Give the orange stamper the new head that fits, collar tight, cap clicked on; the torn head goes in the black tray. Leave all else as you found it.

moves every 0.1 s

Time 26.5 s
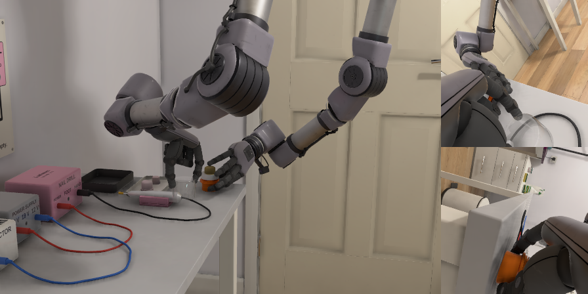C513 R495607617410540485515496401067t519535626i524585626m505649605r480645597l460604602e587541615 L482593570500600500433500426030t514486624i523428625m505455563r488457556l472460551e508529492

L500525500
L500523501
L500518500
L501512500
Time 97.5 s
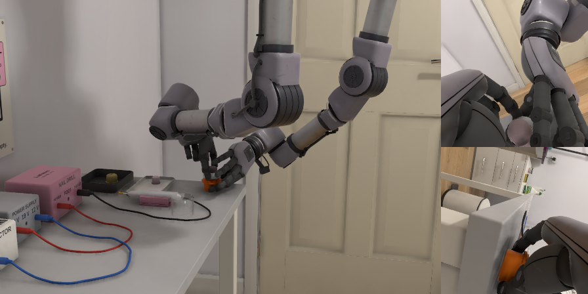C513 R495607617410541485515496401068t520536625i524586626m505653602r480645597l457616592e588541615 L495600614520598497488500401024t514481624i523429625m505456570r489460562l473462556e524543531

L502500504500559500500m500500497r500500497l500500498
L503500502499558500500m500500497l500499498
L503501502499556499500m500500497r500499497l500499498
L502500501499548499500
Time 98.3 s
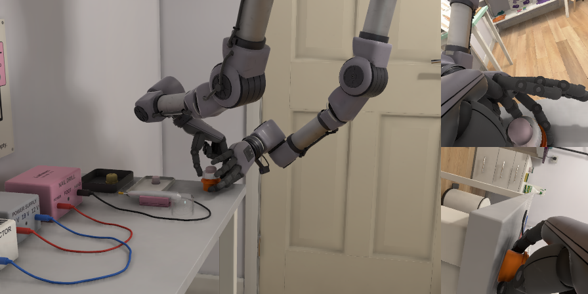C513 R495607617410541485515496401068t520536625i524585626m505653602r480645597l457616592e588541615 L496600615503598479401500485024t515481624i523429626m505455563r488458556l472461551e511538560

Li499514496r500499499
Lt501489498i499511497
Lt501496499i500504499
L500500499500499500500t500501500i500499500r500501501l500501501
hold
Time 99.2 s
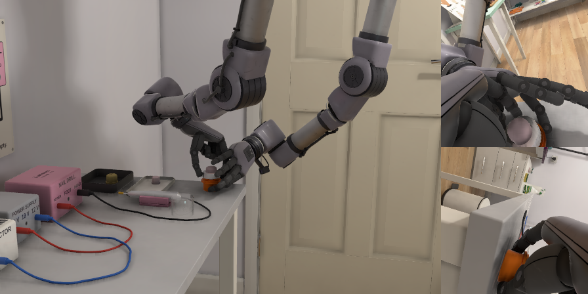C513 R495607617410541485515496401068t520536625i524586626m505653602r480645597l457616592e587541615 L496600615506598480404500471028t514483624i523426626m505455562r488458556l472461551e511539556

L497501498500446500500m500502507r500501505l500501505
L497501496501442500500t501500500i500498500m500502507r500501506
L498500496501442500500m500500506r500501506l500501505
L499500496501441500500m500499505
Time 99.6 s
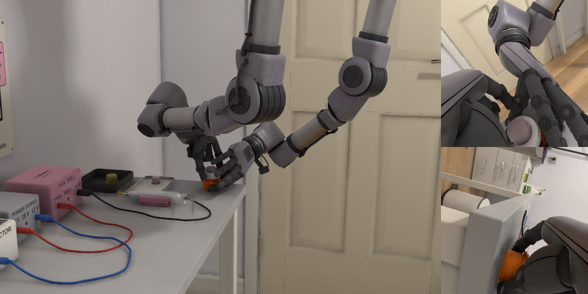C513 R495607617410541485515496401068t520536625i524586626m505653602r480645597l457616592e587541615 L495600614519598492463499407031t515485624i523422626m505457571r489460563l473462557e521543535

L499500497501443500500
L500500497501452501500r500500501l500500501
L500500498501464501500
L500500499500479501500
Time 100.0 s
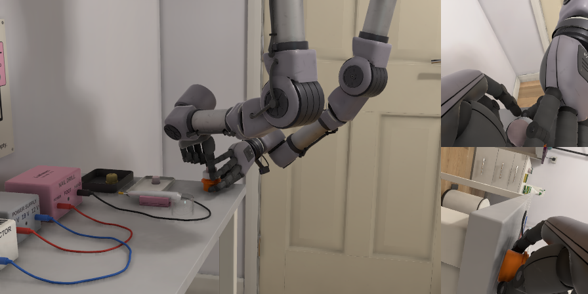C513 R495607617410541484515496401068t520536625i524586626m505653602r480645597l457617591e587541615 L495600614520598507532500405031t514485624i523422626m505456574r489460566l473463559e536541523

hold
hold
hold
L501500500500501501500i500502500
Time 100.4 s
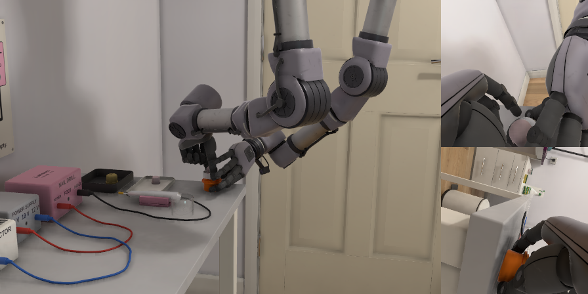C513 R495607617410540484516496401068t520536625i524586626m505653602r480645597l457618591e588541616 L495600614520598508538500407032t513485624i523422626m505456574r489460566l473463559e538541522

Li500505500
L501501500500501500500
Li500505500
L501501500500502501500t502497500
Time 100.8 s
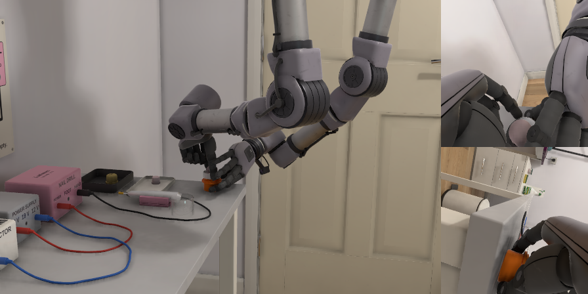C513 R495607617410540484516496401068t520536625i524586626m505653602r480645597l457618591e588541616 L495600614520598508536500407029t513485624i523426626m505456574r489460566l473463559e537541522

L501501500500505501500t502491499i500507498m500500498r500499499l500500499
L500501501500515500500t502485498i499512497m500500497r500500497l500500497
L500501502500527500500t502483497i499514496m500500497r500500497
L500500504500542500500m500500497r500500497l500500498
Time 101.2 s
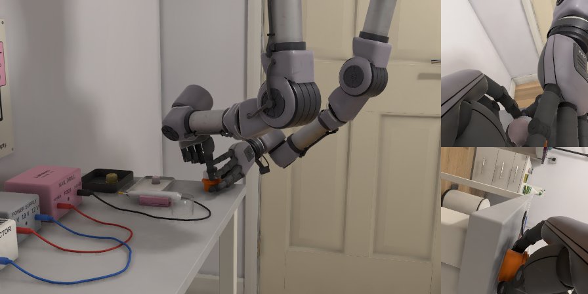C513 R495607617410541484515496401068t520536625i524586626m505653602r480645597l457617592e588541615 L495600614521598504521500402025t514482624i523429625m505456571r489460564l473463557e532542525

L501500504500553500500t503482497i499516496m500500497r500500497l500500498
L501500504500556500500m500500497r500500497l500500498
L503500503500557500500m500500497r500500497l500500498
L503500502500557500500
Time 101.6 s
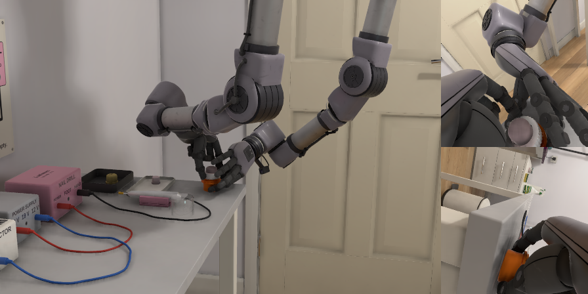C513 R495607617410541485515496401068t520536625i524586626m505653602r480645597l457616592e588541615 L495600615516598488439500421024t514481624i523429625m505456567r489460559l473463554e517542541

L504500502499557499500m500500497r500499498l500499498
L503500501499548499500
L502500500499536500500
L501500499499519500500m500499498r500499498l500499499
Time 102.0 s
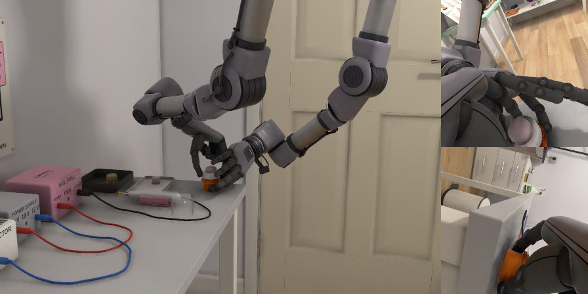C513 R495607617410541485515496401068t520536625i524586626m505653602r480645597l457616592e587541615 L496600615504598481402500479024t514481624i523429625m505456564r488459558l473462552e511538559

L501500500499507500500t502489499i499511498
Lt502487498i499513497r500499499l500499499
Lt502486497i499515496r500499500l500499499
Lt501488498i499512497
L500500499500499500500t501496499i500504499
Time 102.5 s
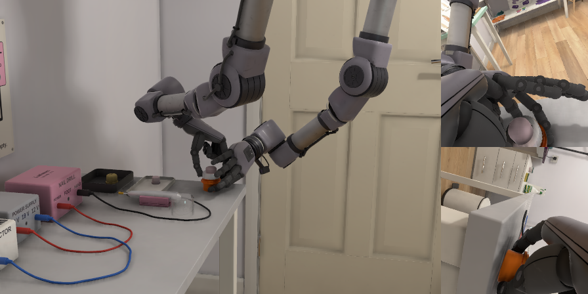C513 R495607617410541485515496401068t520536625i524586626m505653602r480645597l457616592e588541615 L496600615503598479401500485025t514481624i523428626m505455563r488457556l472460551e511538561

Lt500501500i500499500r500501500l500501501
L500500500500499501500
L500500500500497501500t500501500i500499500
L500500500501487500500t500501500
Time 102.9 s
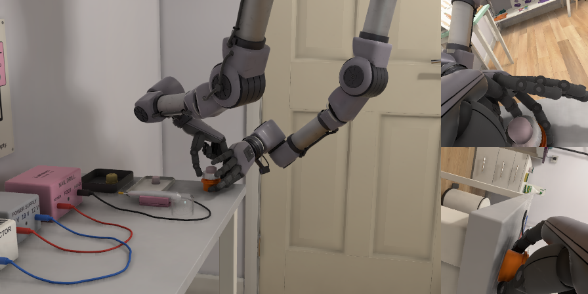C513 R495607617410541485515496401068t520536625i524586626m505653602r480645597l457616592e588541615 L496600615504598479402500482027t514483624i523427626m505455563r488458556l473461552e511538560

L499500499501473500500t500503500i500497500
L497501498500457500500t500504500i500495500
L496501498500447500500m500500501r500500501l500500501
L497501497500441500500t501501500i500498500m500501505r500501505l500501504
